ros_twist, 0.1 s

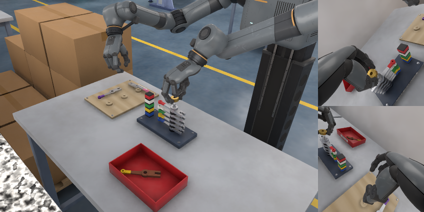R 637 -275 161, -22 24 -94, 86 50 -7, 22, tips 17 20 107, 26 73 109, 6 44 75, -13 40 67. L 605 -5 155, 1 -1 -100, -97 23 -1, 21, tips 17 -27 123, 25 -65 125, 6 -64 125, -14 -42 56. Base. Camera 1130 561 619, -53 -65 -55, -78 62 2

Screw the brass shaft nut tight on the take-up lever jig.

right_twist: {linear: {x: 0.000, y: 0.000, z: 0.000}, angular: {x: 0.00, y: 0.00, z: 0.00}}
right_gripper: {position: 0.022}
right_thumb: {thumb_x: 0.000, thumb_y: 0.000, thumb_z: 0.000}
right_index: {index_x: 0.000, index_y: 0.000, index_z: 0.000}
right_middle: {middle_x: 0.000, middle_y: 0.000, middle_z: 0.000}
right_ring: {ring_x: 0.000, ring_y: 0.000, ring_z: 0.000}
left_twist: {linear: {x: -0.004, y: 0.001, z: -0.026}, angular: {x: 0.00, y: 0.00, z: 0.00}}
left_gripper: {position: 0.006}
left_thumb: {thumb_x: 0.000, thumb_y: 0.000, thumb_z: 0.000}
left_index: {index_x: 0.000, index_y: 0.000, index_z: 0.000}
left_middle: {middle_x: 0.000, middle_y: 0.000, middle_z: 0.000}
left_ring: {ring_x: 0.000, ring_y: 0.000, ring_z: 0.000}
cmd_vel: {linear: {x: 0.000, y: 0.000}, angular: {z: 0.00}}
